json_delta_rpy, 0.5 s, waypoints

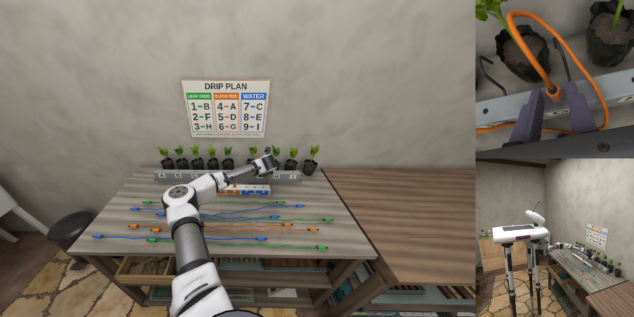R 943 -124 892, 71 -1 -70, -2 -100 0, 26. Base. Head 0 34. Camera 259 0 1435, 82 0 -57, 0 -100 0

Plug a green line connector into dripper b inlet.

{"arm": {"position": {"x": -78.7, "y": 17.8, "z": 95.2}, "rotation": {"roll": 4.3, "pitch": 4.0, "yaw": -4.4}}, "base": {"forward": 0.0, "left": -0.2, "turn_left": 0.0}, "head": {"pan": 0.1, "tilt": 0.1}}
